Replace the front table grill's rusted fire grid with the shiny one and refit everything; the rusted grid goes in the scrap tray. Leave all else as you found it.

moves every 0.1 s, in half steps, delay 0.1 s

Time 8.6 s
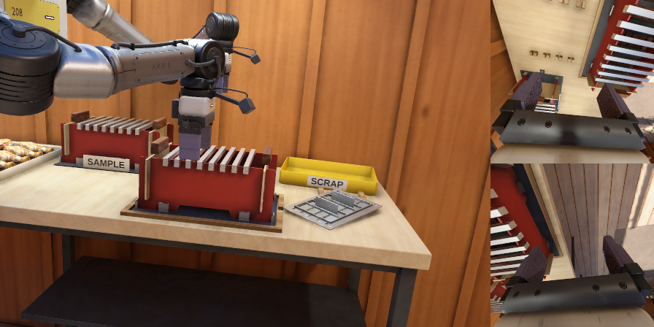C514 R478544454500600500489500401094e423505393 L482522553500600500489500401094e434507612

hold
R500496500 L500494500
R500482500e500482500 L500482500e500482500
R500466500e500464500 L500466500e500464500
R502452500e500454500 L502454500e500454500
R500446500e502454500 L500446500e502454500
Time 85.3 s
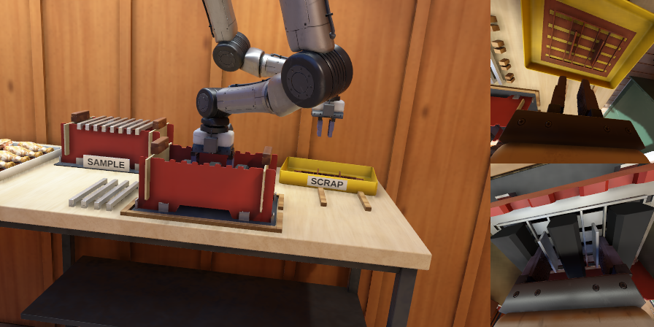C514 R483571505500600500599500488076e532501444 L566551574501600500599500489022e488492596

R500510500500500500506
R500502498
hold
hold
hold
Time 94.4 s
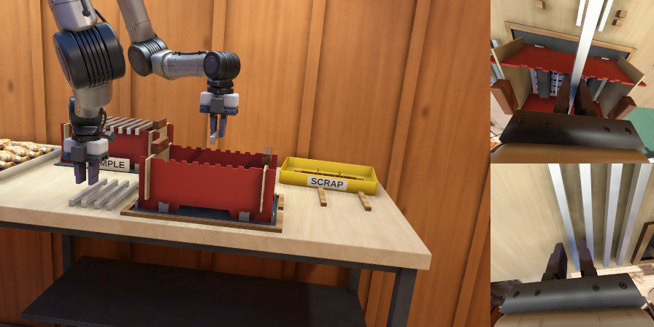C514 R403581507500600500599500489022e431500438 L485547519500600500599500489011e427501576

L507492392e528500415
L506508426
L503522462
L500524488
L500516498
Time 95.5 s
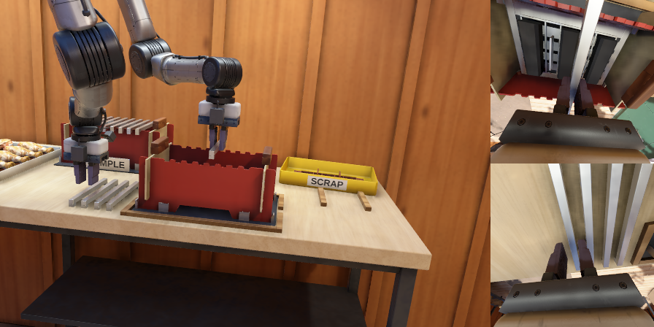C514 R403582507500600500599500489022e431500439 L486552501500600500599500489011e431501561

R500536500 L500532500
R500526500 L500522500
R502514498 L500512500
hold
R500500500
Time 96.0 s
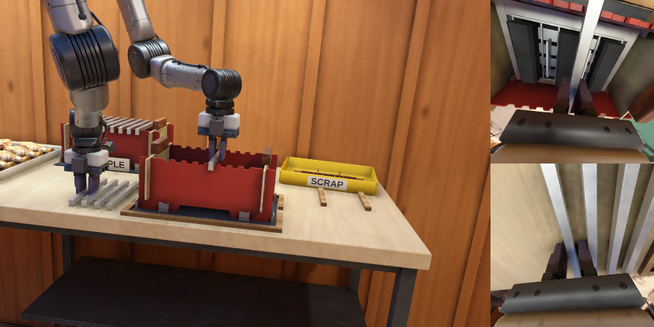C514 R403589507500600500599500489022e428501441 L486558502500600500599500489011e431502560

R500500500500500500485 L502500500500500500510
L502500500500500500504
R500502500
hold
L500500500
hold
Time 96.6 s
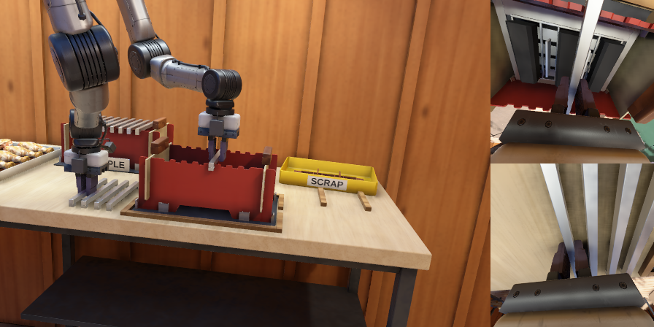C514 R403589507500600500599500489011e428501441 L486558501500600500599500489015e431502560

hold
hold
R502472500e518494495 L500474502
R508442500 L500452510500500500506
R540418499 L505456550e497498550
R570406498 L505478596e490496582
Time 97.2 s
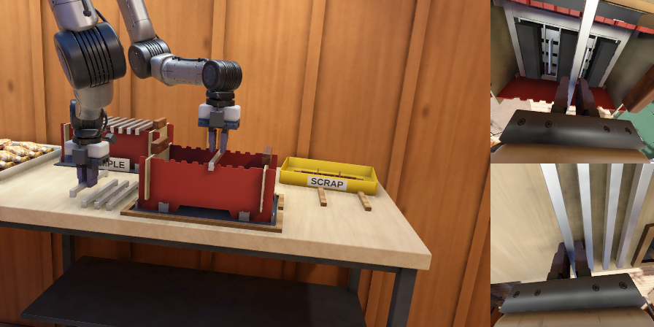C514 R407578506500600500599500488011e434499437 L486551505500600500599500489019e430502565

R592402499 L506494626e481492598
R598404497 L504506630e475488597
R600408493 L504526626e474486587
R602412495 L505542622e476484575
R610428495 L505562612e478484559
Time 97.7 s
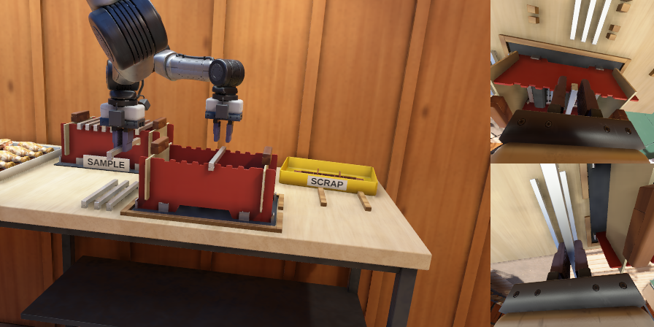C514 R435551505500600500599500489011e454486429 L488557542500600500599500489021e424498589

R620446493 L505578602e483488542
R630470492 L503584594e489492530
R634490492500498500500 L502580584e495494518
R630500494 L502568558e502498504
R622502493 L501554528e504502490
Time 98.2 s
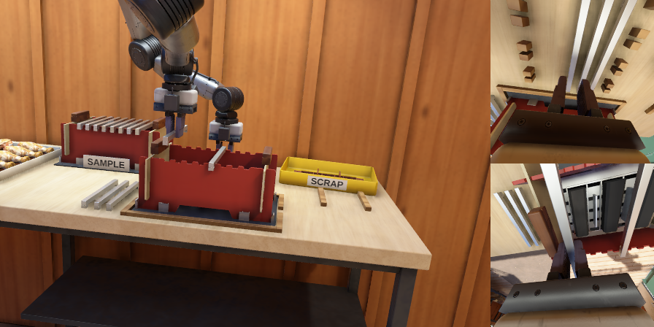C514 R466546503500600500599500490011e467473426 L489576562500600500599500489021e422496596

R588514494 L502534506
R552524497 L500520502
R520526501
R504518500
R500510498 L500500498
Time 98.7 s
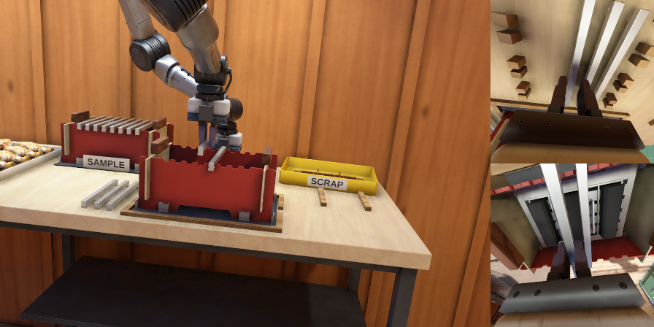C514 R480551502500600500599500489011e468472428 L489581563500600500599500489021e423497594

hold
hold
hold
R500516502500502500500 L500518500
R498530502 L500536500
R498532502 L500536500
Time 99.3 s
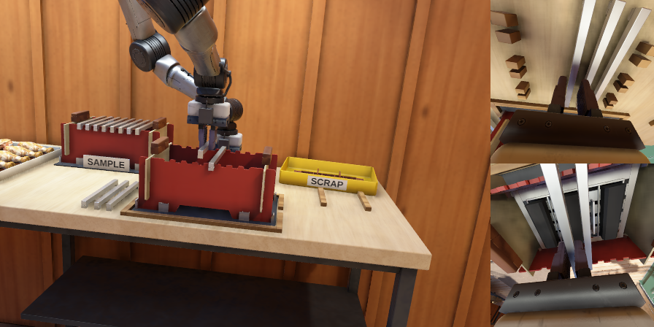C514 R480554502500600500599500489011e467474430 L489584563500600500599500489021e424498591

R500522502 L502524500
R500512502 L502512502
hold
hold
R500500500500502500510 L500500500500500498485
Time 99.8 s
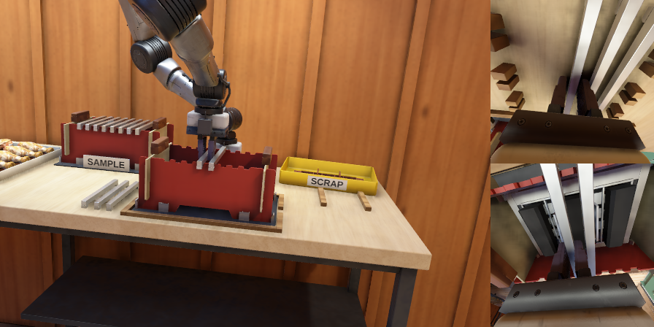C514 R479558503500600500599500489011e466475431 L489589563500600500599500489021e425498589

R500500500500502500504
L500502500
hold
hold
hold
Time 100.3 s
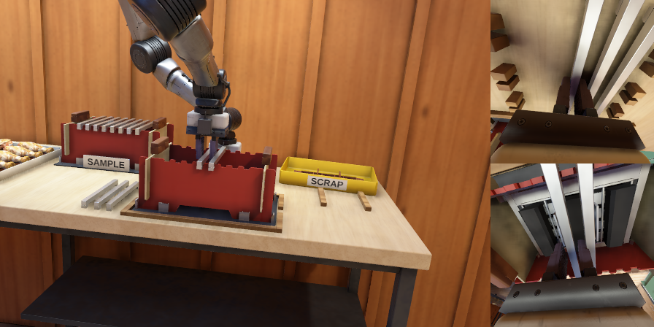C514 R479558503500600500599500488015e465475431 L489589563501600500599499489011e425498589

hold
hold
R500476500 L502476500
R492454500500500500506 L502446498
R454450503 L502412488
R408460505e495502482 L503388472e491486540
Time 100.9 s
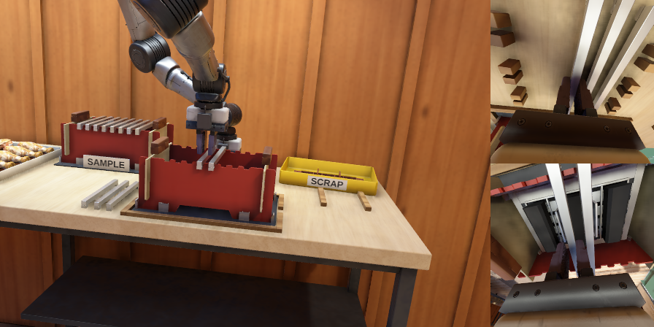C514 R478552503500600500599500488015e467474428 L489581563501600500599499489011e422497594

R380474505e484514488 L501378460e501486532
R378484507e476526497 L503382452e508490514
R374494506 L506400430500500502500e518500487
R374506506 L507422406e531510457
R384534503 L509452384e536518431
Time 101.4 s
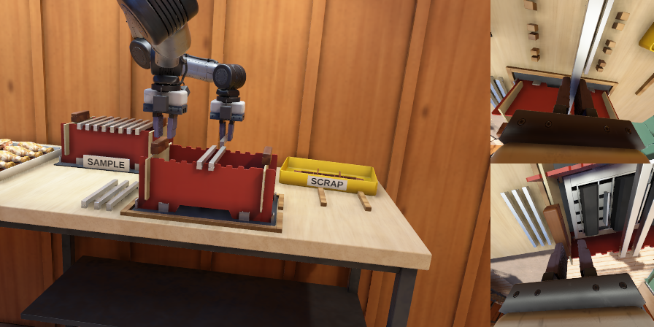C514 R446547504500600500599500488021e460481427 L490552549501600500599499489011e425496595

R394562505 L510478372e538520413
R406582503 L508492370e537516405
R414590504 L510492370e537510401
R420588504 L510490374e533504403
R428582504 L507494386e529500409
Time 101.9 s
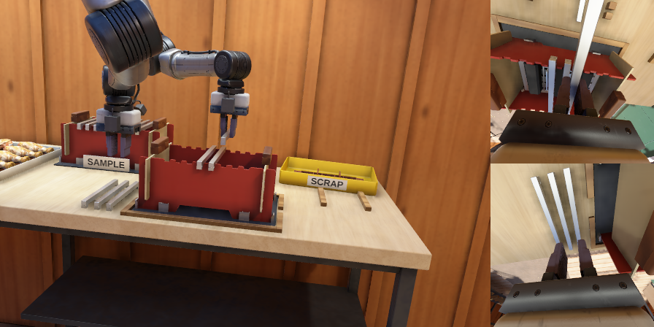C514 R420566506500600500599500488021e443494434 L492547515500600500599500489011e434499570

R452568503 L504508422
R478552501 L503524458
R496532502 L502524486
R500518500 L500516496
L500508500
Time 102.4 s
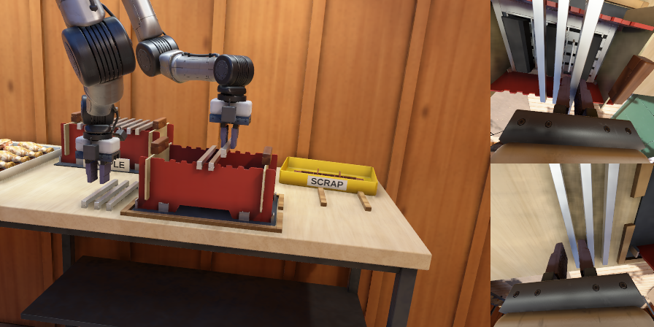C514 R411581506500600500599500488021e435498437 L493551501500600500599500489011e437499560

R500502502
hold
R500500500
R500502498 L500502502
R500518500500498500500 L500516502
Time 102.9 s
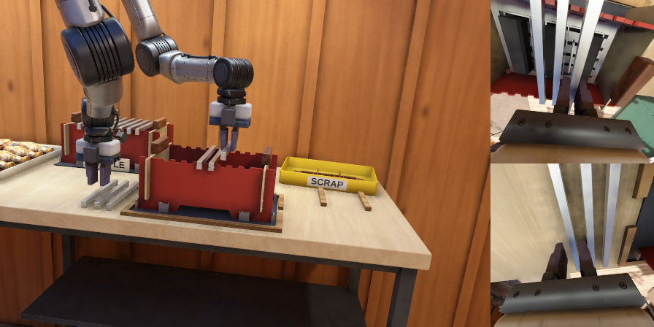C514 R411581506500600500599500488021e435498437 L493551500500600500599500489011e436499559

R502534502 L500530502
R500536502 L500532500
R500526500 L500524500
R500512500 L502510498
hold
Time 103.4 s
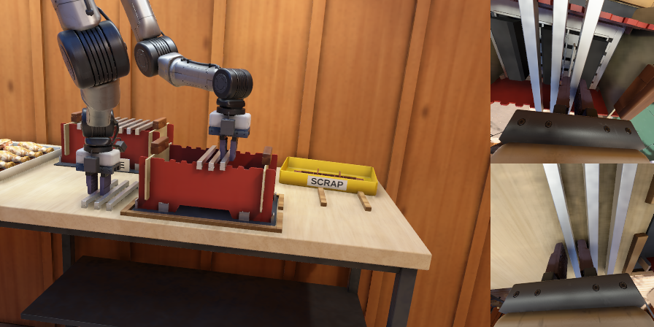C514 R411588506500600500599500489021e432500440 L493558501500600500599500489011e436500558

hold
R502500498500500502485 L500500500500502500510
R502502498 L500500500500502500505
hold
L502502500
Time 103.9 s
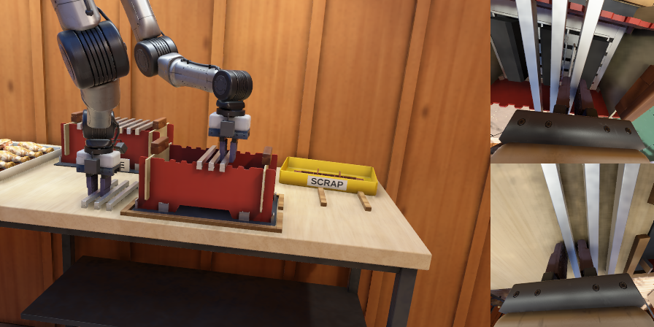C514 R411589506499600500599501489021e432500440 L493558501500600500599500488015e436500558

hold
hold
hold
hold
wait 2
R500478502 L500474502
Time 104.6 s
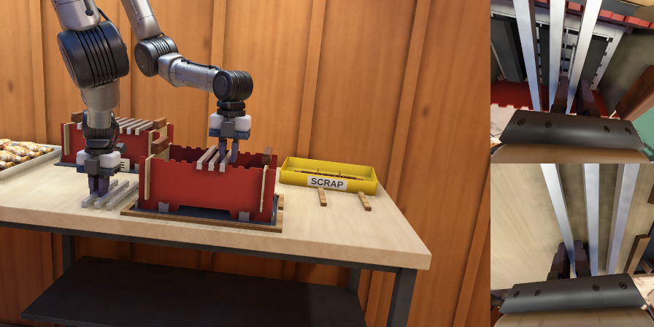C514 R411589506499600500599501489011e432500440 L493559501500600500599500488016e436499558

R504450500e524490487 L500452510502500500506e505498520
R526424499e545478477 L503456550e499500552
R550406497e559468472 L507476598e488500580
R568400500500500500500e565462470 L506494626500498502500e479498595
R576402498e565458474 L506506630e477492595
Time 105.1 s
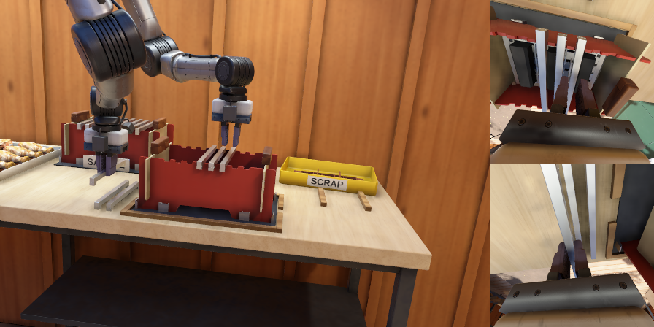C514 R420568506499600500599501489011e444493433 L494550518500600501599500488022e434499573

R580406496e565454476 L506526628e476488587
R582408496e563450478 L507542622e476486573
R592424495e559448480 L505564612e480488555
R604442493 L505578602
R614470493 L505582594
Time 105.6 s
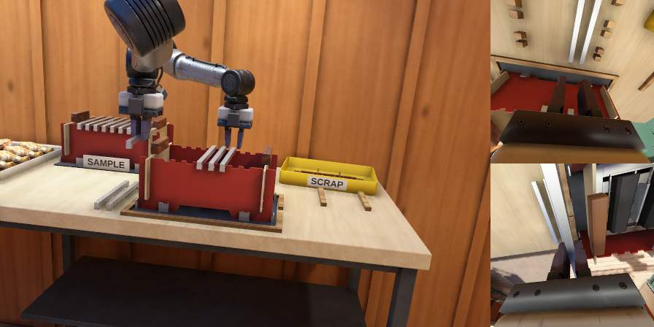C514 R444547504499600500599501489011e460480427 L496564549500600500599501489022e429496591

R620490495 L504580584
R616498495 L500570558
R604500495 L501554530
R570514494 L502534508
R536528497e504498510 L500520500
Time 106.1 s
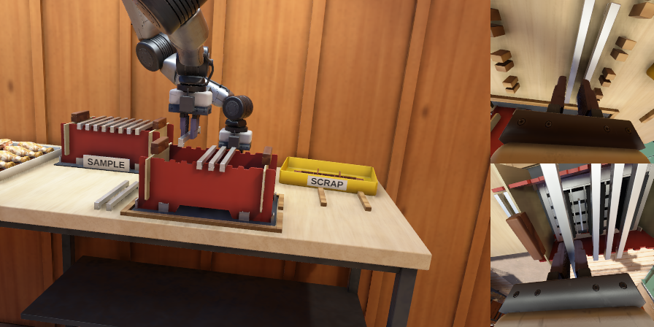C514 R472547503499600500599501489011e467473426 L497580563500600500599500489022e430496590

R510526500 L498508500
R502516502 L500502500
R500506500
hold
hold
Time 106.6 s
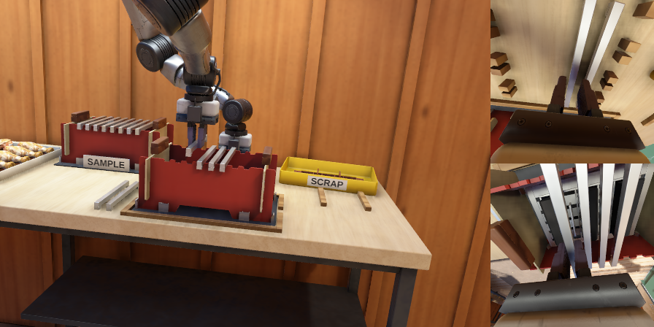C514 R473551503499600500599501489011e467473428 L496581562500600501599500489022e430496589

R500516502 L502518500
R500534504500500498500 L504534500498500500500
R498534504 L502536498
R500522502 L500526500
R500512500 L500514500
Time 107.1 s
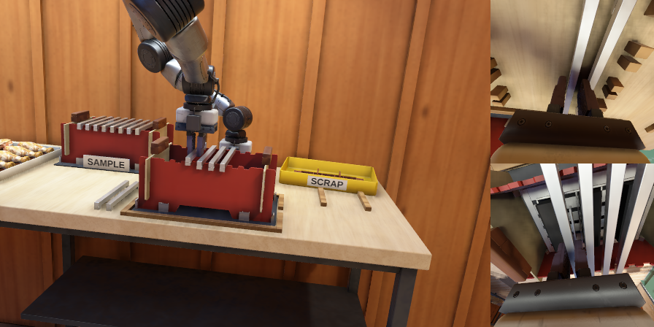C514 R473558503500600500599500489011e465476430 L497588562500600500599500489022e432497585

hold
hold
R500500500500500500510 L500500500500500498484
R500500500500500500505
R500502500 L500502500500500500500
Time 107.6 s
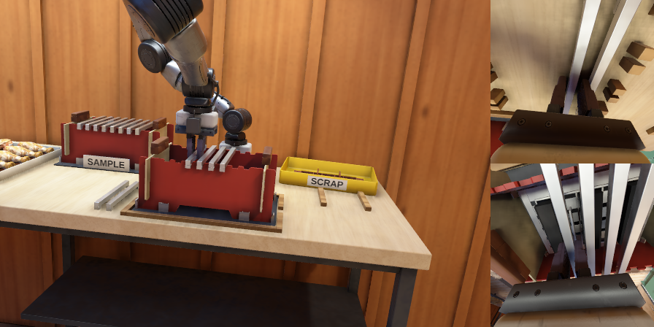C514 R473558503500600500599500489014e464477430 L497589562501600500599499489018e432497585

hold
hold
hold
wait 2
R500474500 L500476500
R492448500500500500506 L500446498e485494538
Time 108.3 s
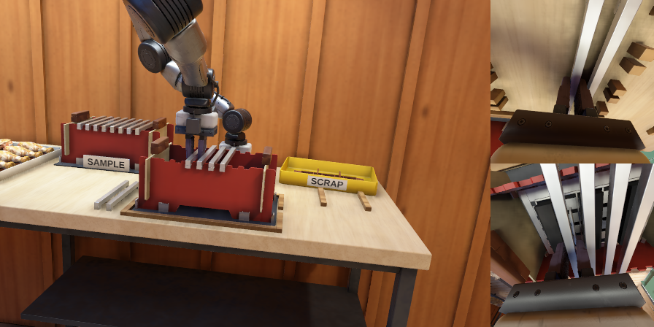C514 R472557503500600500599500489016e465476430 L497587562500600500599500489011e432497586

R454440503 L502412488e483490548
R410450503 L503388474e485488544
R380470503 L501378462e493490532
R372490502 L501382452e503492518
R376518504 L504398430
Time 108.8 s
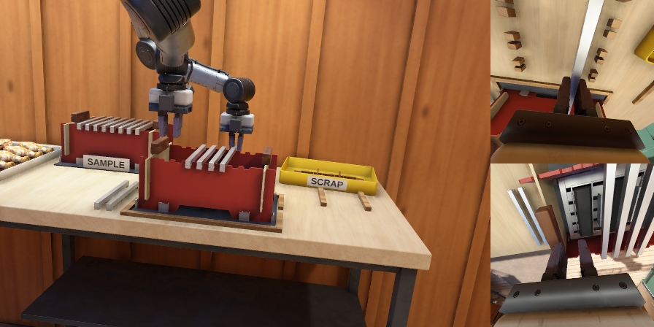C514 R450546504501600500599499489022e462478426 L497559555501600500599499489011e428495596

R386542505e454546517 L507420406
R404572501e447548521 L507454384
R422596502e441550522 L508478374
R430606500e439548524 L506490368
R438600502e441540524 L506490370
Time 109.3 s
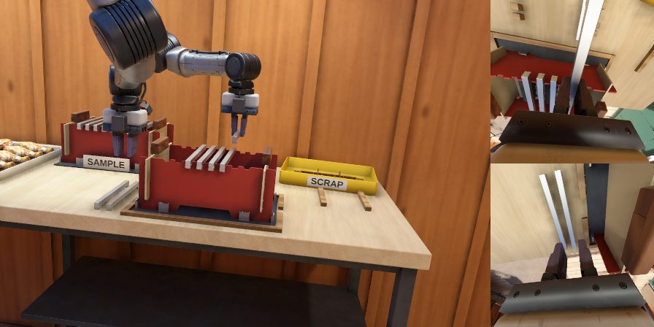C514 R425566505500600500599500489022e447491432 L498548525500600500599500489011e436497578

R458580501e453528521 L507490376
R478560501e470518515 L507494388
R494538500 L506508422
R500520500 L503522458
R500508502 L500524486
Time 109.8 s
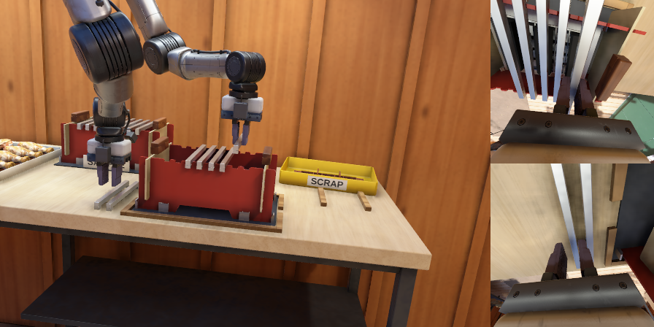C514 R419581505500600500599500489022e439496436 L500549500500600500599500489011e442497558

L500516496
L500508500
hold
hold
hold
R504518500 L500516500
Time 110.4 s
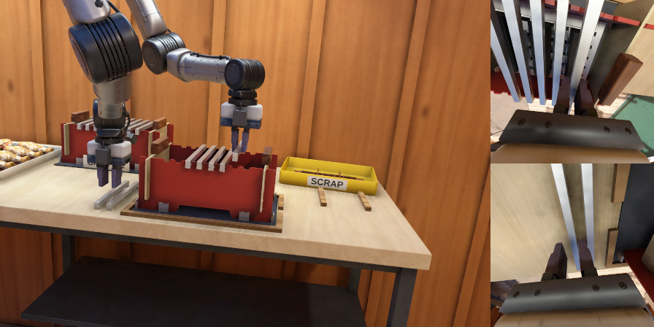C514 R419581505500600500599500489022e439496436 L500551500500600500599500489011e442497557

R506534500500502502500 L500532500
R502534500 L500532500
R500524500 L502522500502500500500
R500514500 L502512500
hold
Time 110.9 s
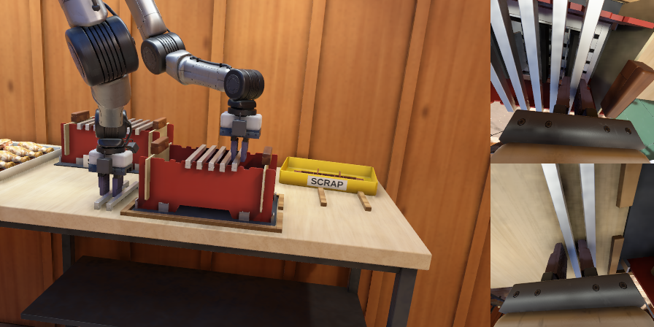C514 R419588505499600500599501488022e436498439 L500558500500600500599500489011e442497555

hold
R502500500502500500484 L500500500500502500510
L500500500500502500505
hold
L502502500
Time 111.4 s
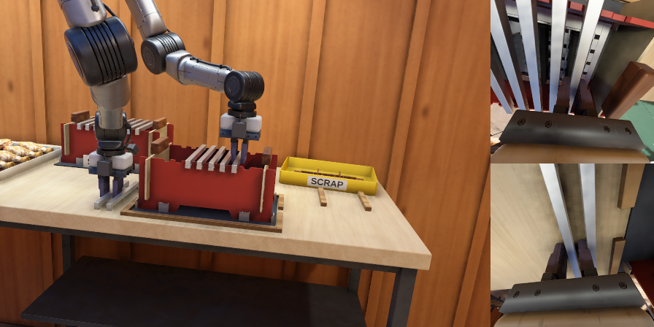C514 R419589505499600501599501488021e436498438 L500558500500600500599500489015e441497555

hold
hold
hold
hold
R500476500 L500474500
R504448500 L500450510500500500506
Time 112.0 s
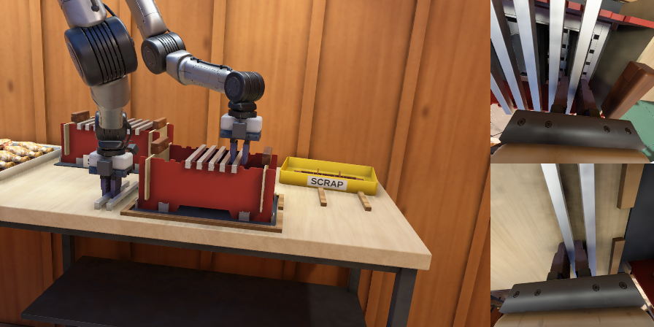C514 R419588505499600501599501488011e437498438 L500558500500600500599500488016e442497555

R522418501e545474475 L505456550e496500554
R540398499e559464474 L507478598e492500584
R554386504e563458472 L508494628e483500598
R560388500498500500500e561456476 L508508630e479496593
R564392498e561452480 L506526626e478492583
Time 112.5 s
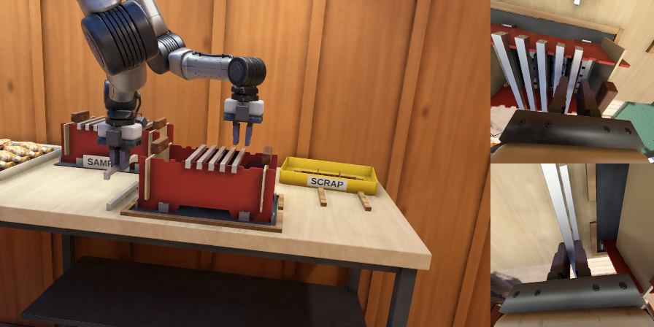C514 R428563505500600501599501488011e451488430 L501550521500600500599500488022e438497576

R572400498 L509542622e480490571
R592432499 L507562612e482492554
R612470497 L505578602e487494536
R620492497 L505584594e495494522
R608500499 L506578584
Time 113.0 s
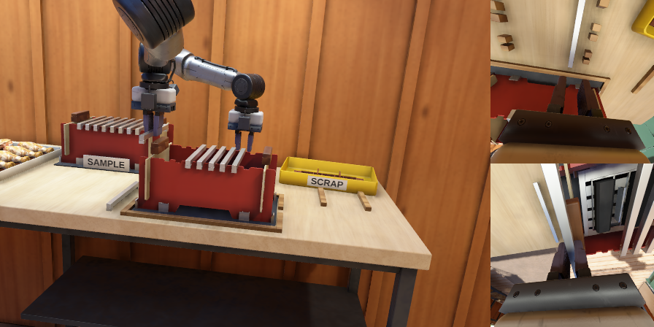C514 R452546504499600500599501488011e464476426 L503566551500600500599500488022e435495588

R576514498 L504566558
R540526499 L501554528
R512526498 L500536506
R502518500 L500520502
L500508500
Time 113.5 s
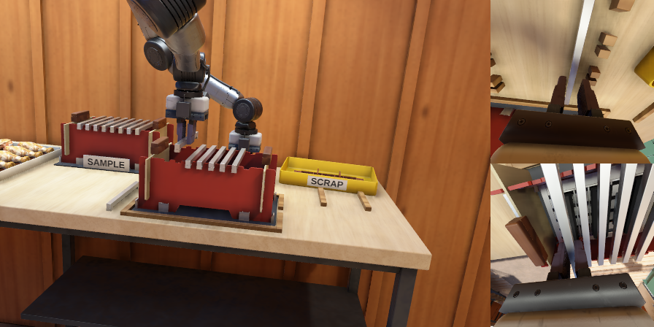C514 R466551504500600500599500488011e465475428 L504581561500600500599500488022e437495586

hold
L500500498
hold
hold
hold
R500516502 L500518500
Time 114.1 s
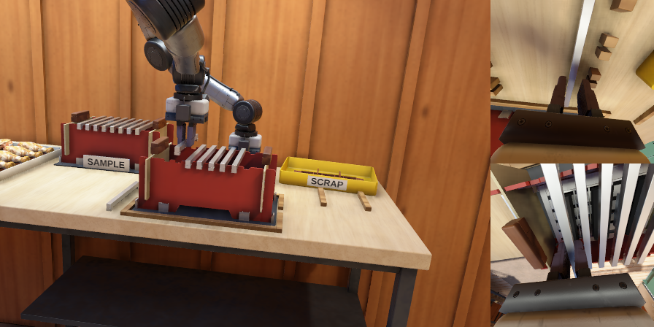C514 R466551504500600500599500488011e465475428 L504581562500600500599500488022e437495585

R498534502502498500500 L500536500
R498534500 L500536498
R500524500 L500526500
R502510502 L502512500
hold
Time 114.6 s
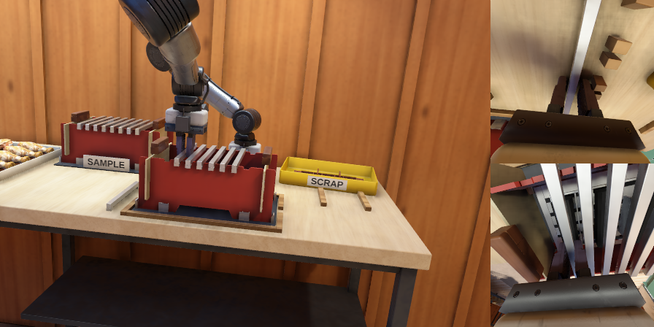C514 R466558504500600501599500489011e463478430 L504588562500600500599500488022e440495580

hold
R500500500500500500510 L500500500498500500484
R500502500500500500505 L500502502
hold
hold
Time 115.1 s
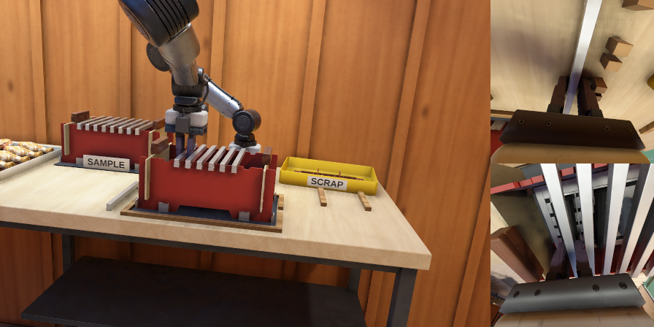C514 R466558504500600501599500489021e463478430 L504589562500600499599500488022e440495580

L500500498
hold
hold
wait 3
R500472500 L500474500
R490446500500500500506 L500446496
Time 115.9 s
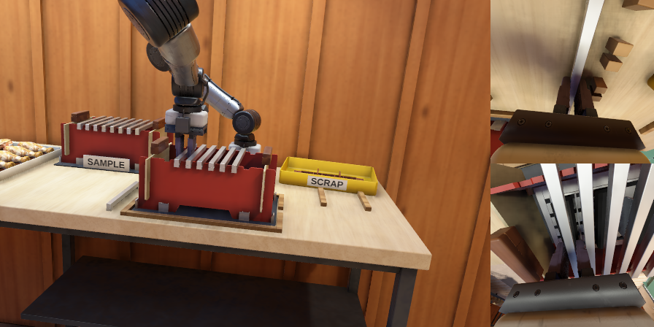C514 R466558504500600501599500489016e463477429 L504588561500600499599500488011e439495581

R452438501e510486484 L502412488e474496553
R408450499 L503388474e481492551
R378476499 L501378462e489490540
R370508500 L503380452e501492520
R390556501 L504400430e514498490
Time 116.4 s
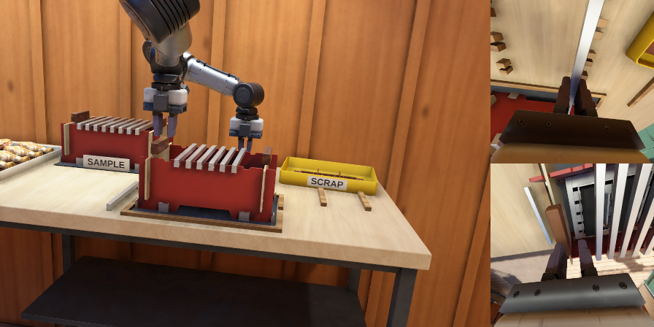C514 R446547504500600501599500489022e460480427 L504562555500600499599500488011e434494592

R416596500 L505422406e525502463
R440618496 L507452382e532508435
R458616499 L508474372e534510417
R474596499 L506486370500498500500e533506407
R488570500 L506488372e531500405
